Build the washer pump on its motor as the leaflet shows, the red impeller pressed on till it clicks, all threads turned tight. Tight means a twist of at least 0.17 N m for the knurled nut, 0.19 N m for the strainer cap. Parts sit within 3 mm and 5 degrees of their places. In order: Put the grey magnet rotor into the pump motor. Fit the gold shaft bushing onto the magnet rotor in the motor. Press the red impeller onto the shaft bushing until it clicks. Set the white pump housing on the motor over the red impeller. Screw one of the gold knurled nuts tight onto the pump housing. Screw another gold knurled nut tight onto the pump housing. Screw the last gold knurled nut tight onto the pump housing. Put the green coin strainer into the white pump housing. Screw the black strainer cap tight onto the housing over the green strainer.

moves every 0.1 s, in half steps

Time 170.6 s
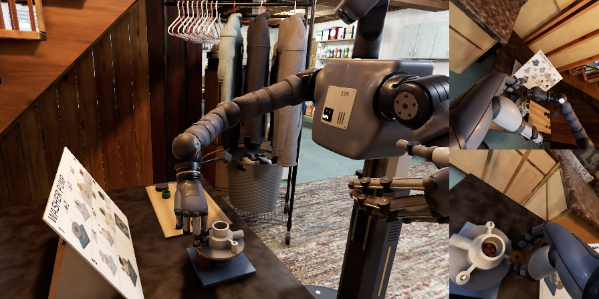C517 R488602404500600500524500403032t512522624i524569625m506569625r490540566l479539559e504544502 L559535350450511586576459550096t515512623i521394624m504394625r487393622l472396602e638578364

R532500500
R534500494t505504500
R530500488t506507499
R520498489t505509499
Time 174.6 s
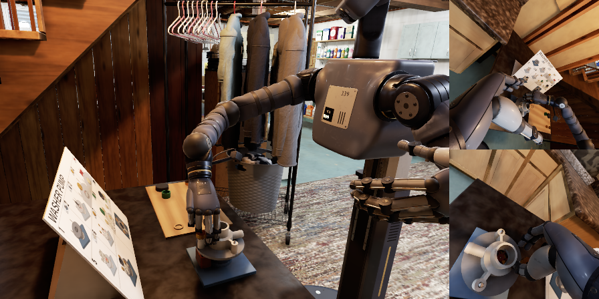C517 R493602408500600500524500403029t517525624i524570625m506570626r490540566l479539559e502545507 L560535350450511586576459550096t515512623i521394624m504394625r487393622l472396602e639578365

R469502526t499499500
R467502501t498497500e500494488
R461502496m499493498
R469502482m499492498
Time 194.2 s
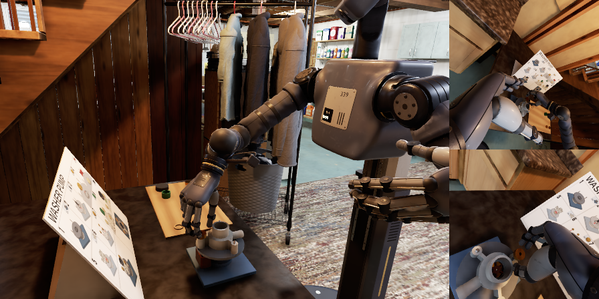C517 R490599408501600499444500417037t517521624i524573625m506573625r490541566l479539559e513566508 L559535350450511586576459550096t515512623i521394624m504394625r487393622l472396602e639578364

R484474583490500485500t499499500
R479490603487498479500t497502500
R476502611485498478500
R477510614485498475500
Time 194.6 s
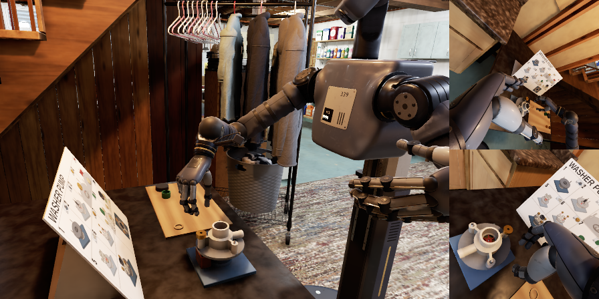C517 R486595429514598490445500417038t516519624i524573625m506573625r490541566l479539559e514568529 L559535351450511586576459550096t515512623i521394624m504394625r487393622l472396602e639578364

R478514612485498475500
R476514611485500478500
R476514611487500479500
R479514611490498482500
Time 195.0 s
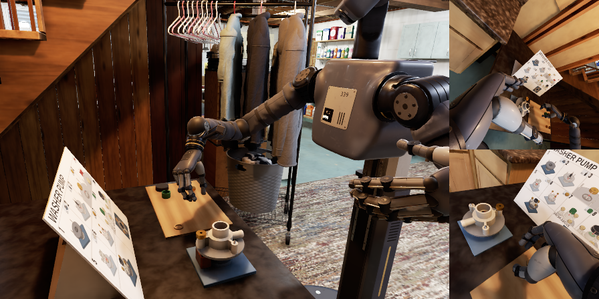C517 R482597454531593479445500417038t515520624i524573625m506573625r490541566l479539559e520569551 L559535351450511586576459550096t515512623i521394624m504394625r487393622l472396602e639578364

R480514609494498487500
R480514609497498494500
R480514609500498500500
R483514608504498505500
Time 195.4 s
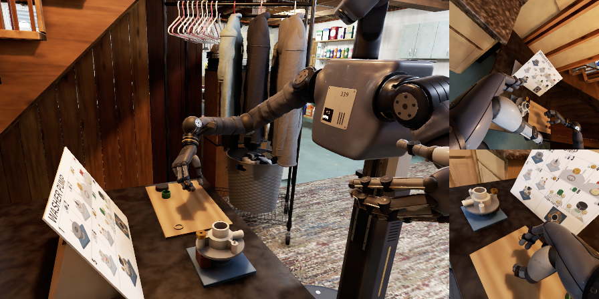C517 R478600478536590476446499416038t515520624i524573625m506573625r490541566l479539559e527565567 L559535351450511586576459550096t515512623i521394624m504394625r487393622l472396602e639578364

R486512608508498510500
R484512606511498516500e531460562
R486514603513498521500
R488522595516498524500
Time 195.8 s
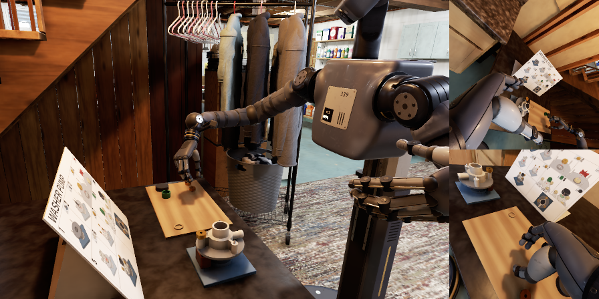C517 R474603502525596484447499415038t515520624i524573625m506573625r490541566l479539559e535557580 L559535351450511586576459550096t515512623i521394624m504394625r487393622l472396602e639578364

R489528582516498524500
R492536560515498522500
R497540537515500522500
R500536516513500521500
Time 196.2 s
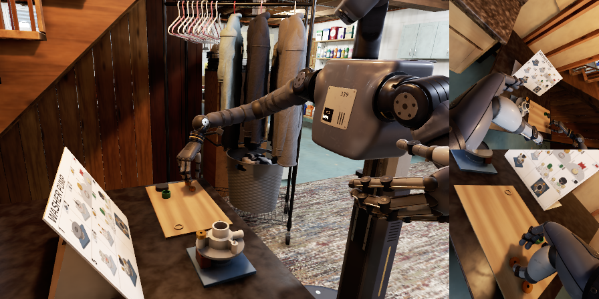C517 R472611516508600495448500415038t515520624i524573625m506573625r490541566l479539559e541552587 L559535351450511586576459550096t515512623i521394624m504394625r487393622l472396602e639578364

R501526505509498517500
R503514499
R500506500502500501500
R500500500
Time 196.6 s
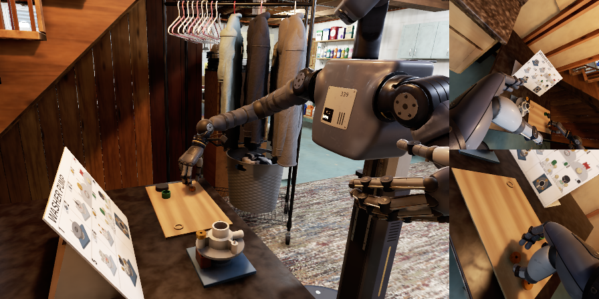C517 R472615517500600500449500414038t515520624i524573625m506573625r490541566l479539559e542553588 L559535351450511586576459550096t515512623i521394624m504394625r487393622l472396602e639578364

hold
R500502500
R500512500
R500522500
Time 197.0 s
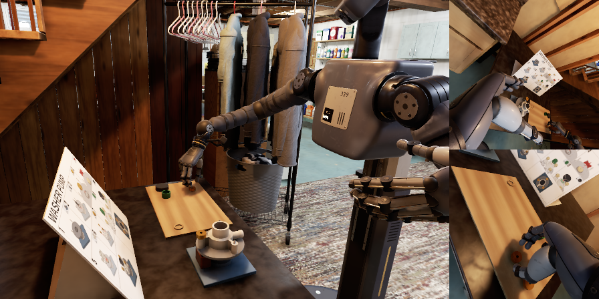C517 R472616517501600500449500414038t515520624i524573625m506573625r490541566l479539559e542553588 L559535351450511586576459550096t515512623i521394624m504394625r487393622l472396602e639578364

R497526501
R499524502
R500520500
R500514500
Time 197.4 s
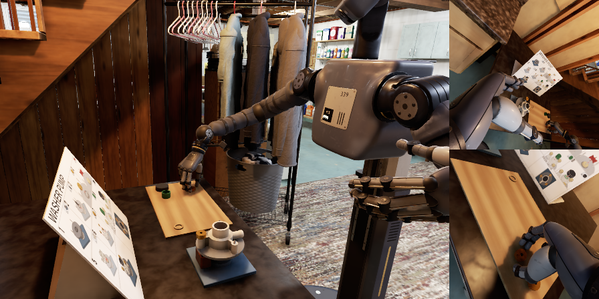C517 R471621517501600500449500414038t515520624i524573625m506573625r490541566l479539559e542556586 L559535351450511586576459550096t515512623i521394624m504394625r487393622l472396602e639578364

hold
R500502500
hold
hold
Rt500504500i500496500m500495500
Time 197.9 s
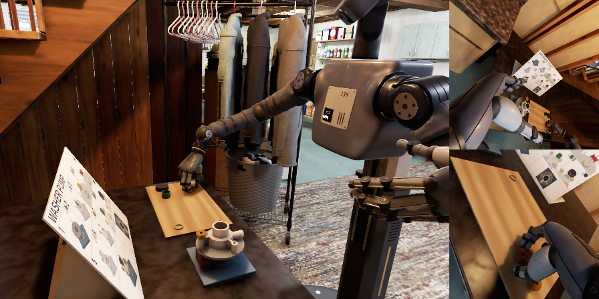C517 R471622517501600500449500414038t515520624i524573625m506573625r490541566l479539559e542556586 L559535351450511586576459550096t515512623i521394624m504394625r487393622l472396602e639578364

hold
Ri500496500m500495500
Rt500503500i500496500m500495500
Rt500503500i500496500m500495500
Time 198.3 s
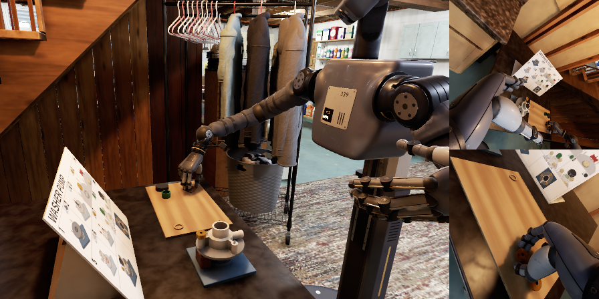C517 R471622517501600500449500414027t515524624i524567625m506566625r490541566l479539559e542556586 L559535351450511586576459550096t515512623i521394624m504394625r487393622l472396602e639578364

Ri500496500m500495500
Rt500503500i500496500m500495500
Rt500503500i500496500m500495500
Rt500503500i500496500m500498500
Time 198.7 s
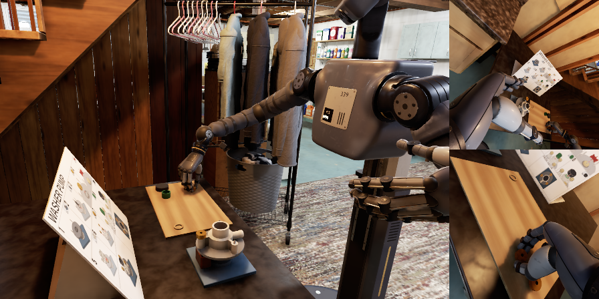C517 R471622517501600500449500414020t515527624i524562625m506561626r490541566l479539559e542556586 L559535351450511586576459550096t515512623i521394624m504394625r487393622l472396602e639578364

Rt500499500i500496500m500500499
Ri500496500
Rt500502500i499500500m500498499
Rt500509498i499499499m500495499r500500499l500500499
